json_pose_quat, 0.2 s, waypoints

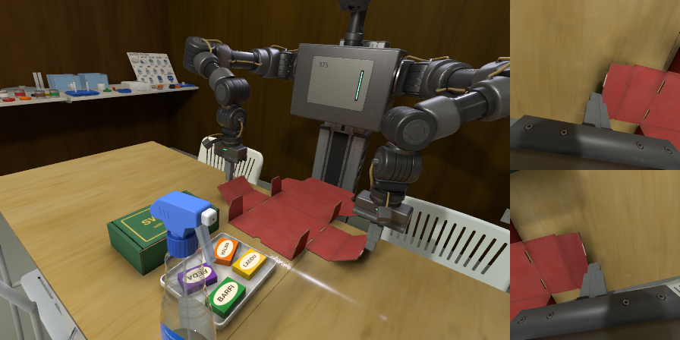R 488 -197 53, 0 -1 -100, -10 -99 1, 0. L 534 284 52, 0 1 -100, -10 -100 -1, 0. Base. Camera 1119 316 457, -76 -50 -42, -57 82 7
{"right": {"position": [0.488, -0.197, 0.053], "rotation": [0.005, 0.999, -0.050, 0.001], "gripper": 0.000}, "left": {"position": [0.534, 0.284, 0.052], "rotation": [0.004, -0.999, 0.049, -0.001], "gripper": 0.000}, "base": [0.000, 0.000, 0.000]}

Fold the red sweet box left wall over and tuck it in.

{"right": {"position": [0.487, -0.214, 0.016], "rotation": [0.001, 0.999, -0.049, 0.000]}, "left": {"position": [0.536, 0.299, 0.015], "rotation": [0.000, -0.999, 0.050, -0.001], "gripper": 0.001}}
